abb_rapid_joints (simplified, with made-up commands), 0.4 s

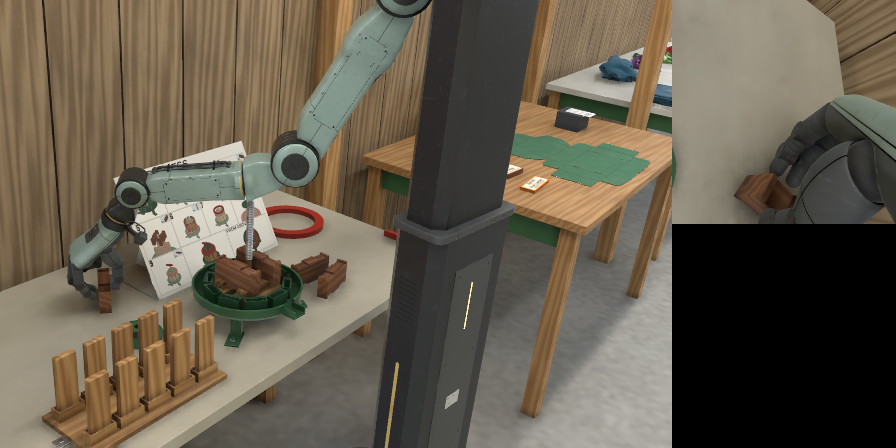R joints -47 21 61 -5 -55 -18, 494 424 61, 11 -29 -95, 46 86 -21, 33, tips 20 30 149, 31 82 150, 8 82 150, -13 48 79. Torso joints 823. Base. Camera -870 1188 930, 61 -68 -41, -72 -69 8
MoveAbsJ [-47.2,21.0,61.3,-5.4,-55.0,-18.3], v10, fine, tool0;
g_MoveTo 32.6;
Set_thumb [19.7,30.1,148.6];
Set_index [31.1,81.6,150.0];
Set_middle [8.1,82.0,149.8];
Set_ring [-13.4,48.1,79.3];
Set_torso [823.4];
Set_base [0.0,0.0,0.0];

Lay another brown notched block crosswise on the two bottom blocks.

MoveAbsJ [-47.2,21.8,56.9,-5.6,-51.3,-17.9], v50, fine, tool0;
g_MoveTo 19.7;
Set_thumb [19.7,36.0,148.7];
Set_index [31.1,73.5,150.0];
Set_middle [8.1,73.9,149.8];
Set_ring [-13.4,48.0,79.3];
